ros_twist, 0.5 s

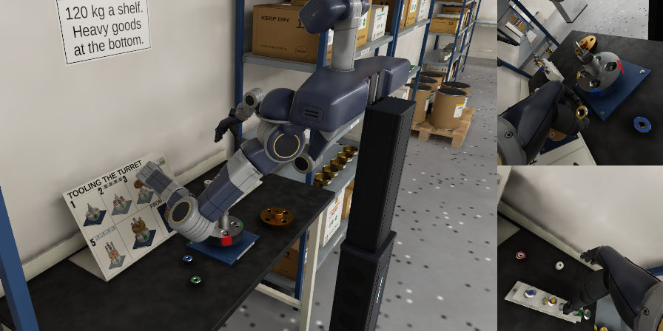R 568 -204 237, 0 0 -100, 100 0 0, 96, tips 15 -12 123, 21 106 124, 4 106 125, -13 107 122, -28 104 102. L 457 170 99, 0 0 -100, 21 98 0, 13, tips 15 -27 124, 15 -66 125, 6 -45 63, -10 -42 56, -22 -42 51. Base. Camera -391 1029 892, 51 -74 -44, -81 -58 2

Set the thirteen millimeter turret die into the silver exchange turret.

right_twist: {linear: {x: 0.000, y: -0.001, z: 0.000}, angular: {x: 0.00, y: 0.00, z: 0.00}}
right_gripper: {position: 0.096}
right_thumb: {thumb_x: 0.000, thumb_y: 0.000, thumb_z: 0.000}
right_index: {index_x: 0.000, index_y: 0.000, index_z: 0.000}
right_middle: {middle_x: 0.000, middle_y: 0.000, middle_z: 0.000}
right_ring: {ring_x: 0.000, ring_y: 0.000, ring_z: 0.000}
right_little: {little_x: 0.000, little_y: 0.000, little_z: 0.000}
left_twist: {linear: {x: -0.098, y: -0.191, z: 0.023}, angular: {x: 0.00, y: 0.00, z: -0.52}}
left_gripper: {position: 0.000}
left_thumb: {thumb_x: 0.000, thumb_y: 0.000, thumb_z: 0.000}
left_index: {index_x: 0.000, index_y: 0.000, index_z: 0.000}
left_middle: {middle_x: 0.000, middle_y: 0.000, middle_z: 0.000}
left_ring: {ring_x: 0.000, ring_y: 0.000, ring_z: 0.000}
left_little: {little_x: 0.000, little_y: 0.000, little_z: 0.000}
cmd_vel: {linear: {x: 0.000, y: 0.000}, angular: {z: 0.000}}
